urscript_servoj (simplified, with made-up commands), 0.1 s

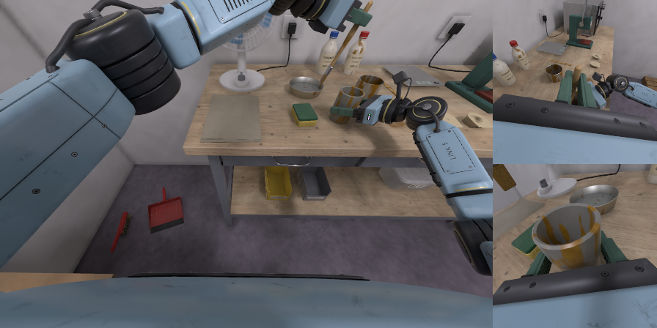R joints 32 42 -13 83 -88 51 -47, 609 -315 46, 71 63 -31, 67 -75 0, 72. L joints 96 -10 -77 42 121 -35 133, 587 -252 277, 28 -92 -27, -96 -24 -18, 11. Torso joints 229. Camera 97 1 355, 63 1 -78, 1 -100 0
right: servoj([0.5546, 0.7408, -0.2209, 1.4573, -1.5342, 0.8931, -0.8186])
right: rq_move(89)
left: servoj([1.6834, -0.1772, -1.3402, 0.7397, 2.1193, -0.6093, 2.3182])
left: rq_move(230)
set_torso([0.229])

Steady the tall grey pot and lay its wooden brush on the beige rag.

right: servoj([0.5598, 0.7421, -0.2219, 1.4561, -1.5342, 0.8960, -0.8157])
right: rq_move(1)
left: servoj([1.7196, -0.0787, -1.3353, 0.7643, 2.1841, -0.8604, 2.1197])
left: rq_move(255)
set_torso([0.227])
